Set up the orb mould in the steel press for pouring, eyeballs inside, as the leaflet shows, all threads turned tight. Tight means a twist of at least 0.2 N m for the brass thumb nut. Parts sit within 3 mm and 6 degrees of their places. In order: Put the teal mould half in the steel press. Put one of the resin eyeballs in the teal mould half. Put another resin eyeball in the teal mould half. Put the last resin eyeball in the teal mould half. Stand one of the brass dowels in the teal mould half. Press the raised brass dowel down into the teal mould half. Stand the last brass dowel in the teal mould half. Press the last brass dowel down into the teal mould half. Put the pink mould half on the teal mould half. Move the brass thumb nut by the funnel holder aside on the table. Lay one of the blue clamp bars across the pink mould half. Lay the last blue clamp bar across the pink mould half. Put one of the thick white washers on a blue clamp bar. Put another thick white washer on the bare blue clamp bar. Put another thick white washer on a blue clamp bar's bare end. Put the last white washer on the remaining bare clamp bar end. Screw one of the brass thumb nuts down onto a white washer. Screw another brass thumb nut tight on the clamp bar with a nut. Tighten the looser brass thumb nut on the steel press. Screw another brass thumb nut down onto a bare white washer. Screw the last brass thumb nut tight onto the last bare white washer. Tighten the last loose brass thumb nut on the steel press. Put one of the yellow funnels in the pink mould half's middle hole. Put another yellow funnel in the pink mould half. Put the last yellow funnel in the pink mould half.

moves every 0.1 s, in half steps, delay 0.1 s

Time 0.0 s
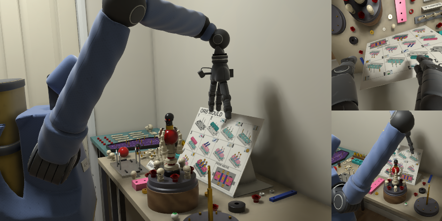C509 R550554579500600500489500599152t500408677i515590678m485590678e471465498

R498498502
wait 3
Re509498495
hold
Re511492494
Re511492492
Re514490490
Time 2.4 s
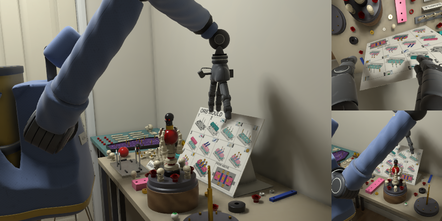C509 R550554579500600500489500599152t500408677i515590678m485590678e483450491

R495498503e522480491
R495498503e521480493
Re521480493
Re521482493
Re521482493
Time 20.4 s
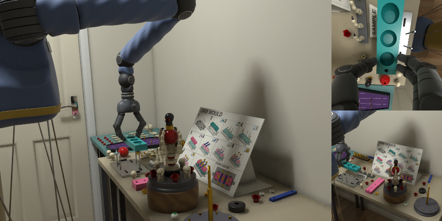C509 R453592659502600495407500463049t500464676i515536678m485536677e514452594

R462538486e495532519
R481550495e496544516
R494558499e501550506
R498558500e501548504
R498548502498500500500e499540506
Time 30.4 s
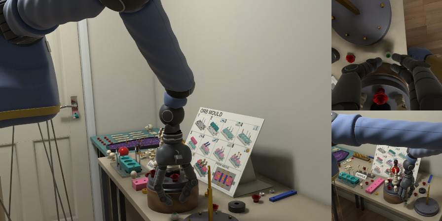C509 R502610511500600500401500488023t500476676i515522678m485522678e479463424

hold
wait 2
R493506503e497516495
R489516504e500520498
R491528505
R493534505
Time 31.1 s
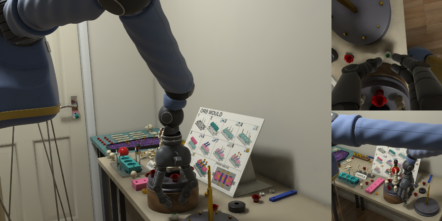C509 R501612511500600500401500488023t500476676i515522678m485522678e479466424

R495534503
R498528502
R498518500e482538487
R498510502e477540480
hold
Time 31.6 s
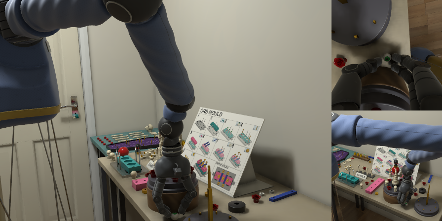C509 R501621512500600500401500488023t500476676i515522678m485522678e480473425

R498498502
hold
hold
Rt500505500i500495500m500495500
hold
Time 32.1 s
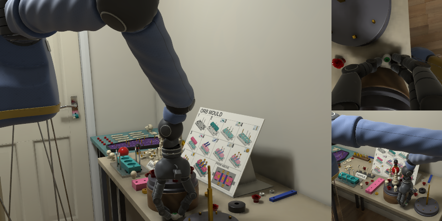C509 R501621512500600500401500488023t500477676i515522678m485522678e480473425

Rt500505500i500495500m500494500
Rt500505500i500495500m500494500
Rt500505500i500495500m500495500
Rt500499500i500500499m500494500
Rm500494500
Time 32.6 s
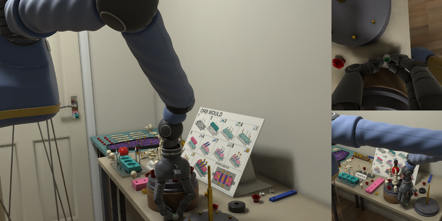C509 R501621512500600500401500488011t500482677i515518679m485514678e480473425

Ri500500499m500494499
Rt500503499i500498500m500499499
Rt500506498i500496499m500499498
Rm500500499
Ri500496499
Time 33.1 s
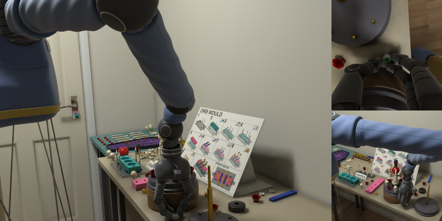C509 R501621512500600500401500488009t500482676i515518678m485509677e480473425

Rt500503499
Ri500495498
hold
R498494502
R498488502
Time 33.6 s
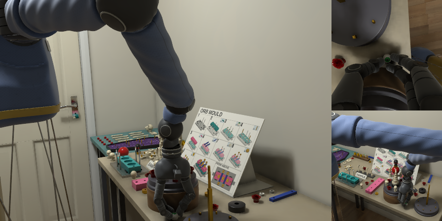C509 R501621512500600500401500488008t500483676i515518678m485509677e480473425

R500474500500502500500e482502485
R500454500500504500500
R503430496500506500500
R509408495500512500500
R513396494498516500500
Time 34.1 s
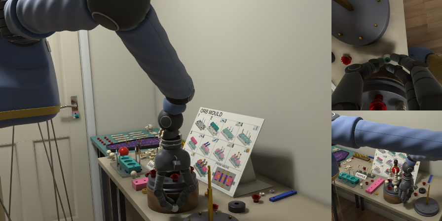C509 R501612511500600501400500491008t500483676i515518678m485509677e475472421

R515388496498516500500
R514386504498518502500
R515388510498518502500e489474494
R515388519498518502500e502470502
R518388525500518502500e509470509
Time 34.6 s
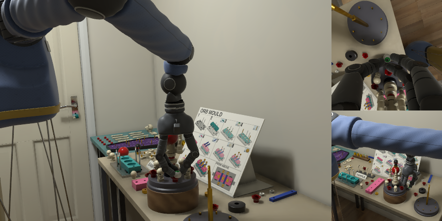C509 R505584511501600500400501506008t500483676i515518678m485508677e468466416

R518400527500516502500
R514422525498512500500
R511440522498510500500
R513442522500510500500e514468514
R513434532500512502500e523446522
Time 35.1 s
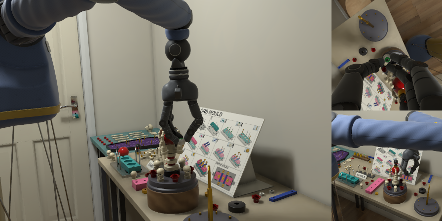C509 R510560517501600500402501520008t500483676i515518678m485508677e472457419

R513422547500514502500e533434535
R508422564498516500500e543430547
R498428581498516500500e548428554
R485440595500518500500e552424567
R474456601500518502500e553426573
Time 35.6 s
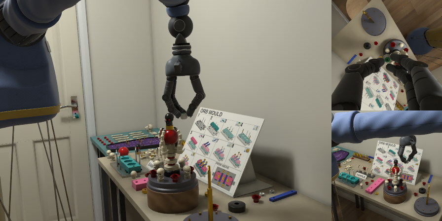C509 R512543530501600500405501532008t500483676i515518678m485508677e481441430

R466472602500518502500e556438584
R462484603502516500500e552454583
R455492604502516500500e554464585
R452498604502518500500e554472593
R450506604502518500500e554478595
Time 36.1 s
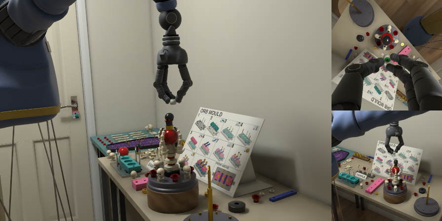C509 R504536557501600499412501547008t500483676i515518678m485508677e497423454

R448514601502518502500e552488597
R446520599502518502500e549494601
R444528599502518500500e548500607
R443534594504518501500e544512608
R443540590502518500500e544520610
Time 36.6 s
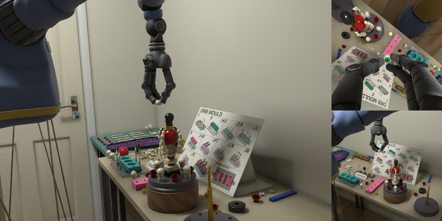C509 R491541583501600499421501561008t500483676i515518678m485508677e512417486

R444546586502518500500e539528611
R447554583502516500500e535538611
R445560579502516500500e532546610
R446566577502518500500e528552610
R449572571502518500500e522560605
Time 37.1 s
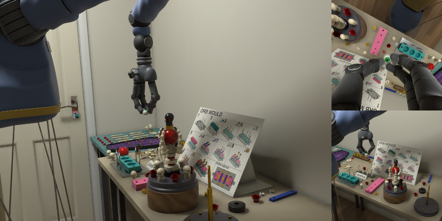C509 R478554605500600499432501573008t500483676i515518678m485508677e522423520

R453576566502518500500e520568592
R452582561502518500500e516576590
R457582558502518500500e509578586
R457584556502518500500e503580585
R459586556502518498500
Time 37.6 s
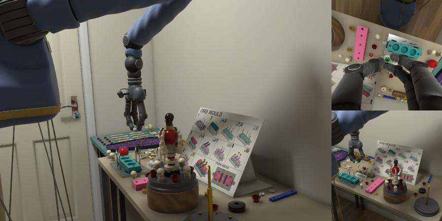C509 R466575623500600499445501583008t500483676i515518678m485508677e526441550

R461586557502518498500
R465582555502516500500
R472572552502514500500e489572557
R481560546502512500500e489554547
R487542534500508498500
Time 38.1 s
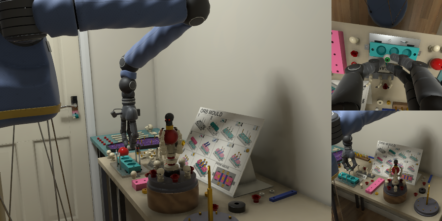C509 R457599639500600500460500591008t500483676i515518678m485508677e523464574

R492528523
R496514514502502500500
hold
hold
hold
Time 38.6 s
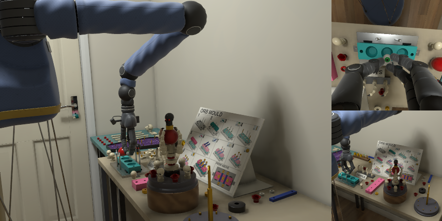C509 R456605643500600500463500593008t500483676i515518678m485508677e522468576

hold
hold
hold
hold
R492504499
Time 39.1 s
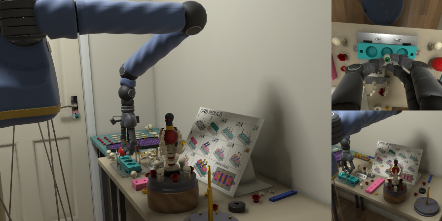C509 R456605643500600500463500593008t500483676i515518678m485508677e522468576

R490510498
R490520500
R492526501
R494524501
R496520499
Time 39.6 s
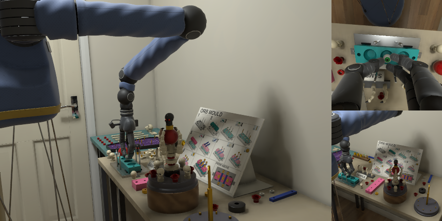C509 R454610643500600500462500593008t500483676i515518678m485508677e522472577

R498514500
R498508500
hold
hold
Rt500501500i500497499
Rt500499500i500499500
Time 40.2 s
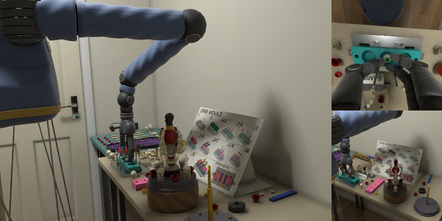C509 R454613643500600500463500593008t500483676i515518678m485508677e522475578

Rt500498500i500502500m500502500
Rt500497500i500503500m500503500
Rt500496500i500504500m500505500
Rt500492501i500507500m500512501
Rt500491501i500507500m500511501
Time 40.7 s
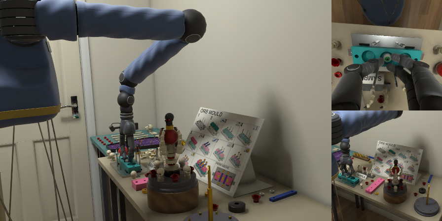C509 R454613643500600500462500593012t500481676i515520678m485511677e522475578

Rt500491501i500506500m500509501
Ri500501500m500505501
Rt500495500i500498500
R498498502t500496501i500497500
R498496502t500500501
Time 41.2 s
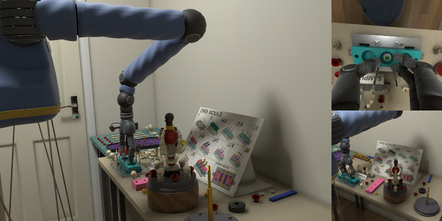C509 R454613643500600500462500593029t500472676i515526678m485522678e522475578

R498494502t500502500m500500499
Rt500503499m500499499
Rt500503499
Rt500502500m500501501
Rt500501500i500499500m500500501
R498490500t500505499i500495499m500497500
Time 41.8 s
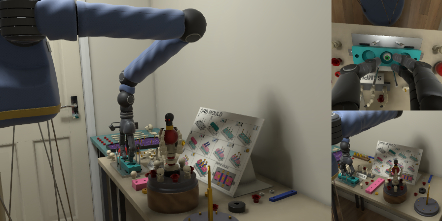C509 R454612643500600500463500593027t500474676i515524678m485523678e522474577

R498478500t500501500i500499500m500501500
R498456502i500501500e500462498
R497430504
R497408508500500498500
R496396510
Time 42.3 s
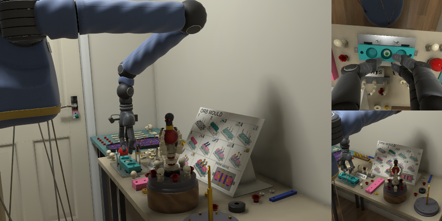C509 R454601643500600501463499593025t500476676i515523678m485523678e522467577

R496390516e494414497
R497388522498500498500e492410501
R496390528e487416504
R494396536e486422502
R498398542500500498500e481426507
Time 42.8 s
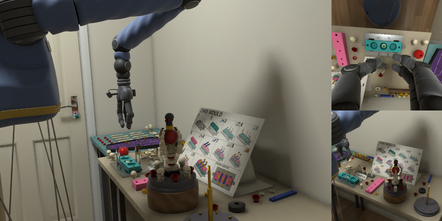C509 R453572648502600501463500593026t500476676i515524678m485524678e520444577

R498398550e478428509
R501406559e475436516
R503414569e474444522
R508424578e463428531
R516438581500500498500e454420535
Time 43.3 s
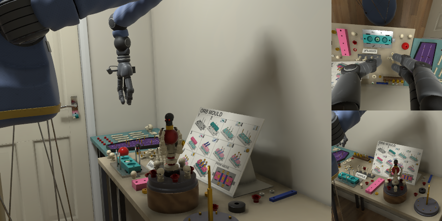C509 R454547663502600501463500593026t500476676i515524678m485524678e514425581

R525454585e460446538
R533472586e474482536
R548492582502500498500
R559514578
R568532571
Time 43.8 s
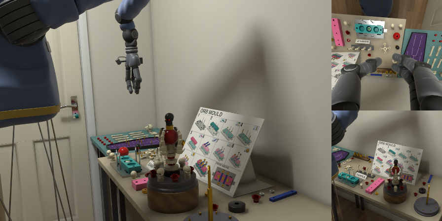C509 R464540685503600501463500593026t500476676i515524678m485524678e504414592

R573546562503500496500e496538536
R577556552e502540527
R576562542503500496500e504546525
R579566537503500496500e513566518
R580570531e516574515
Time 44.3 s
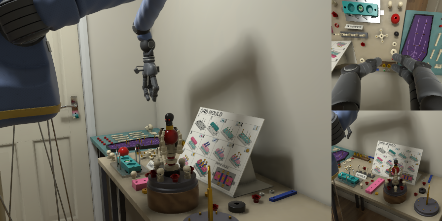C509 R486555701504600501463500593026t500476676i515524678m485524678e504427601

R581574523503500496500
R580574517
R579574512503500496500
R580574508
R581574500e507558509
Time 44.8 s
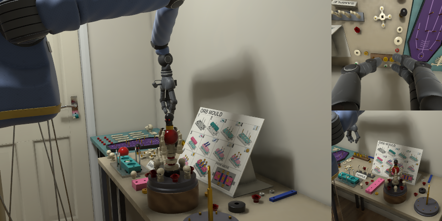C509 R506572705505600502463500593026t500476676i515524678m485524678e506440604

R582576494501500494500e505554507
R579572486e508552499
R580572478503500496500e514558490
R584568466e517556482
R582562456503500496500e518548476
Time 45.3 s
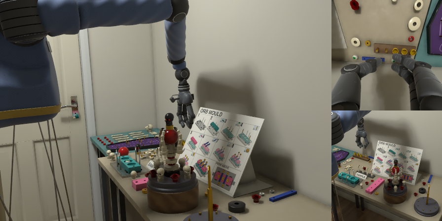C509 R529591703507600503462500593026t500476676i515524678m485524678e508453604

R577554445
R573546436
R568540426501502496500
R561536420e528520448
R550524425e524510451
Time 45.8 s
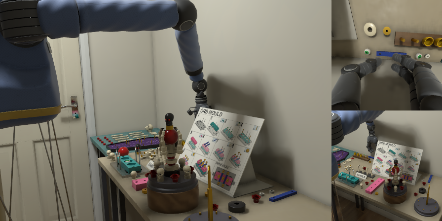C509 R549605686509600503463500593026t500476676i515524678m485524678e515462594

R538516435e524514451
R526512451500500498500e521524455
R517506468e512516474
R511506481m500495499e503512492
Rm500493498e502510502
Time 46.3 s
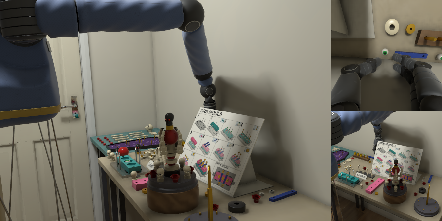C509 R556609673509599504462500592028t500476676i515524678m485528679e520464581

Rm500492498
Rm500491498
Rm500491498
Rm500490498
Rm500490498
Rm500490498
Rm500490498
Rm500490498
hold
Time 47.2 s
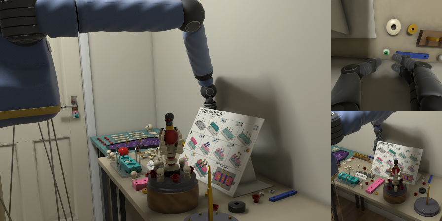C509 R557609672509599504462500592026t500476676i515524678m485524678e521465581

R504500499t500501500i500499500m500496499
R502510498t500503499i500497499
R500522498
R500536498t500503499
R500540502
R500536502i500499500
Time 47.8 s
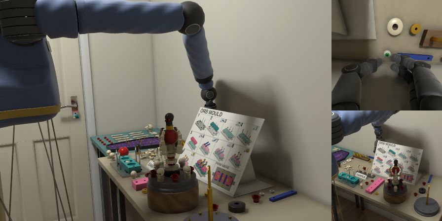C509 R557615671510599504462500593020t500478675i515521677m485521677e520470581

R499524504t500501500
R500514502i500499500
R500508502
R500504502t500501500i500499500m500500501
hold
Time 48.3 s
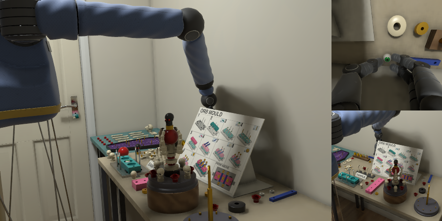C509 R557620671510599504462500593018t500479675i515520677m485519677e520473582

hold
Ri500499500
Rt500501500
hold
Rm500499500
Ri500499500
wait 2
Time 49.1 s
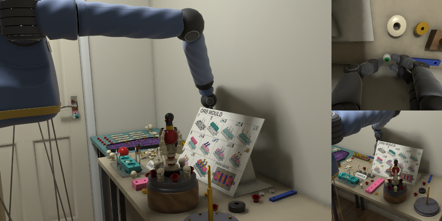C509 R557620672510599504462500593015t500481675i515519677m485518677e520473582

Rt500501500
hold
hold
R500492502
R500484502i500499500
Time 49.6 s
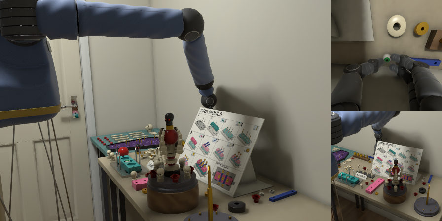C509 R557620672510599504462500593014t500482675i515519677m485518677e520473582

R497468504e499482508
R492454511m500498500
R471448530t500501500
R444450548
R415458552i500499500m500499500
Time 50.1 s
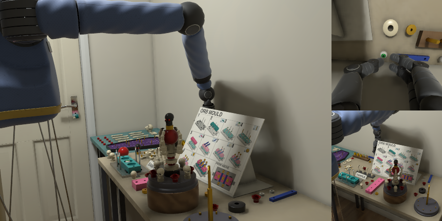C509 R553612675510599504463500593013t500482675i515518677m485517677e520467582

R402464544t500501500e487478530
R390464528t500502501i500498501m500497501e491476521
R391466511i500498501m500497501e497478506
R389466497t500502501i500497501m500496501e501480496
R389470485t500503501i500496501m500495500e501482494
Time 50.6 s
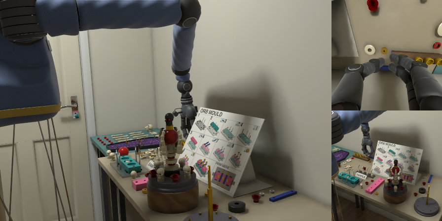C509 R527603683510599504463500593009t500484676i515516678m485515678e518460587

R414474483t500504500i500495500m500494499e501482494
R457486491t500504500i500495500m500494500
Rt500505500i500494500m500495500
Rt500501500i500499500m500499500
R498498502500500500500t500503499i500498499m500499499
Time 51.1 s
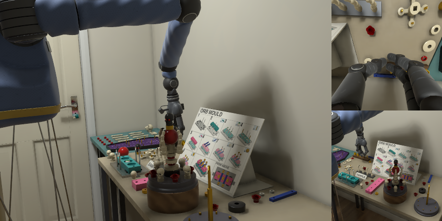C509 R513599680510599504463500593000t500490676i515509678m485508678e518456586

Rt500499499i500501499m500502499
Rt500492500i500507500m500509500
Rt500486501i500513501m500514501
Rt500487501i500512501m500513501
Ri500508500
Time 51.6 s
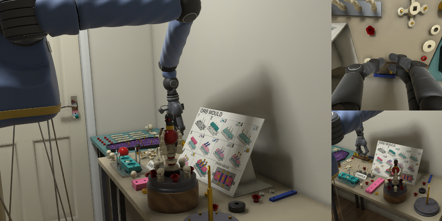C509 R513599680510599504463500593013t500481676i515517678m485516678e518456586

Rm500504500
hold
Ri500501500
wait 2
R505492505t500502500i500499500m500498500
R516488513500502500500t500506498i500495499m500495499
R537490524500504500500t500503499i500498499m500497499
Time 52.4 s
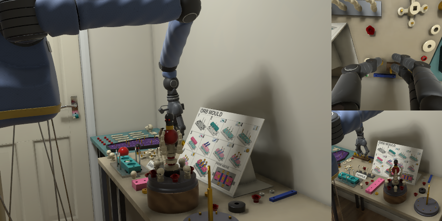C509 R513598680510599504463500593024t500476677i515522678m485522678e518456586

R554498531500506500500t500499500i500499500m500501500
R566504530500508500500t500498501i500502501m500502501e493518519
R569510523500508500500e493520519
R567518510502508498500e496524512
R565524496502508498500
